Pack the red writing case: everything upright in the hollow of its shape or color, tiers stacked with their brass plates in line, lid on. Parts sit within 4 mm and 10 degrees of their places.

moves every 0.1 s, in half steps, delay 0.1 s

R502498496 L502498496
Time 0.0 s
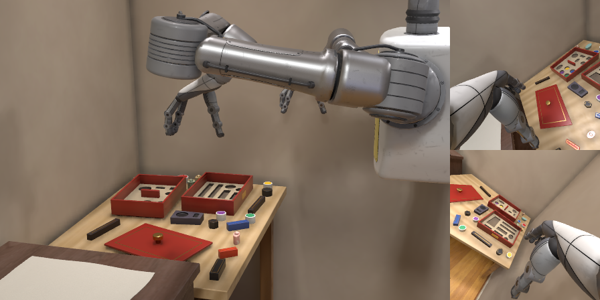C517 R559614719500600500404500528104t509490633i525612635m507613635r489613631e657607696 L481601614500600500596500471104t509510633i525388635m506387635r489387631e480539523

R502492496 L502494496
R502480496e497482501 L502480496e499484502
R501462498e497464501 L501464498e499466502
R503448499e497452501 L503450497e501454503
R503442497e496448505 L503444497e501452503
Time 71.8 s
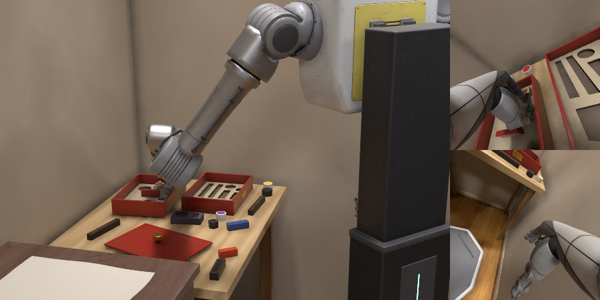C517 R614692695511599492423514563104t509490633i525612635m507613635r489613631e689613629 L452673714499600504508504400017t515472634i516427636m507452568r489454561e469617601

L502456501t498511500i500489500m500501509
L502442501t498511500i500489500m500501508r501501506
L504448510500498500500t498510500i500490500m500500506r501501505
L506466526500494500500r500502504
L514484556498490499500
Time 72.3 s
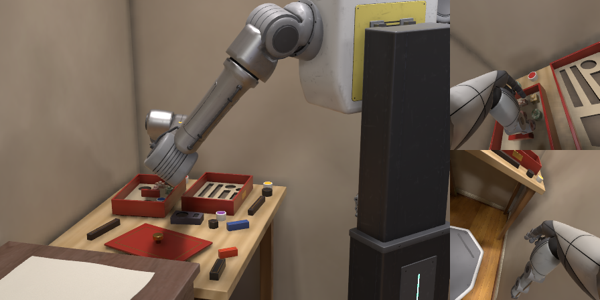C517 R614692695511599492423514563104t509490633i525612635m507613635r489613631e689613629 L452662717499600504510504401039t512487634i516411636m507453579r489456570e467615603

L517494583498484499500r500501501
L523498605498480499500
L526500615500476500500
L526504610499478502500
L524512599501480503500
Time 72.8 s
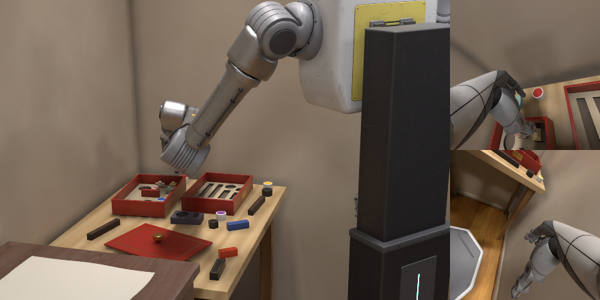C517 R614692696511599492423514563104t509490633i525612635m507613635r489613631e689613629 L458663742500600502527502404041t512489634i516410636m507453580r489457571e476618630

L518524572501484503500
L511534546502490501500
L504530521
L500520506502498501500
hold
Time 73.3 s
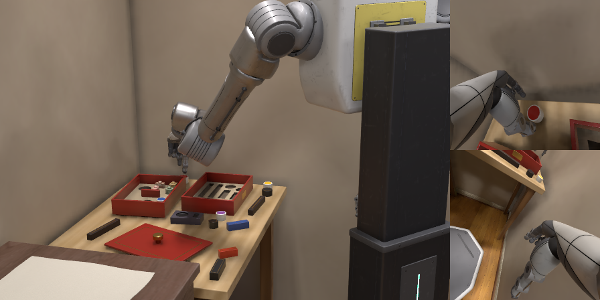C517 R614692696511599492423514563104t509490633i525612635m507613635r489613631e689612629 L460669754499600502534502406041t512489634i516410636m507453580r489457571e483617642

hold
L501500498
hold
hold
hold
hold
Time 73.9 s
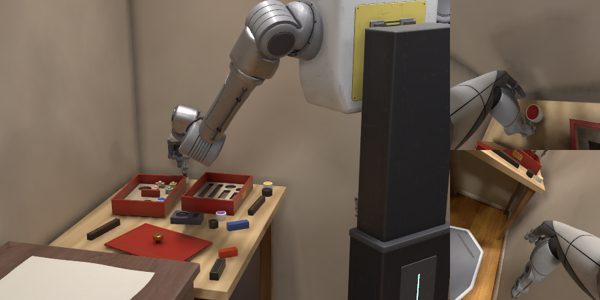C517 R614692696511599492423514563104t509490633i525612635m507613635r489613631e689612629 L460670754499600502534503406041t512489634i516410636m507453580r489457571e483617642

L501504498t500498500i500503500
L501512498t501497500i500505500
L500526500
L498536499t501498500i500505500
L500532500t501498500i500505500
L501520498i500505500
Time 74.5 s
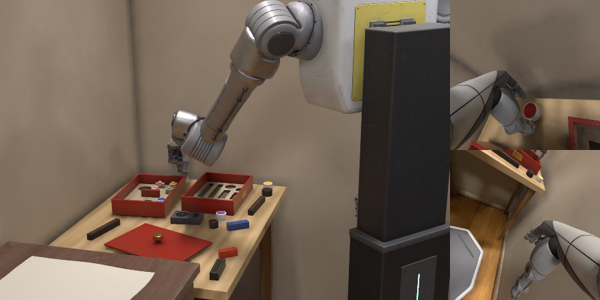C517 R614692696511599492423514563104t509490633i525612635m507613635r489613631e689612629 L460676754499600502534502406035t513486634i516416636m507453580r489457571e485617644

Lt501498500i500506500
L500502496t501497500i500506500
Lt501496500i500506500
Lt501496500i500506500
Lt501496500i500506500
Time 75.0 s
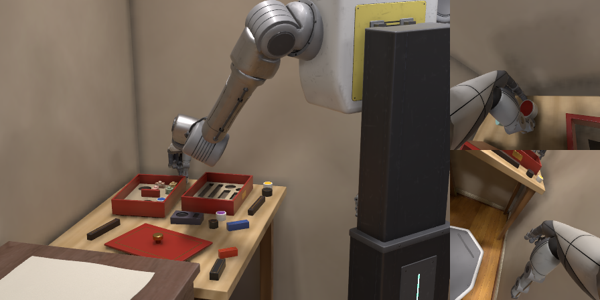C517 R614692695511599492423514563104t509490633i525612635m507613635r489613631e689612629 L460678754499600502534503406026t513481634i517425636m507453580r489457571e486618644

Lt501496500i500506499
Lt500497500i500504499
Lt501493499i501507498m500500498r500499498
L501496498t501488498i502511497m500500496r500500497
L501490498t501487498r500500497
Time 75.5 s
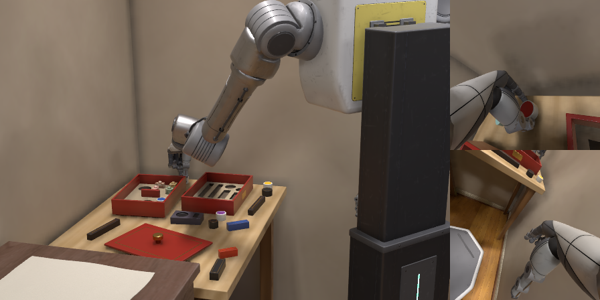C517 R614692696511599492423514563104t509490633i525612635m507613635r489613631e689612629 L460678754499600502534502406023t514480634i517428635m507453579r489456570e486618644

L497480497t501487498i501512497m500500497r500500497
L489454489t501487498m500500497r500500497
L479432478t501487498m500500497r500500497
L459424459t501487498m500500497r500499497
L438430440t501487498m500500497r500499497
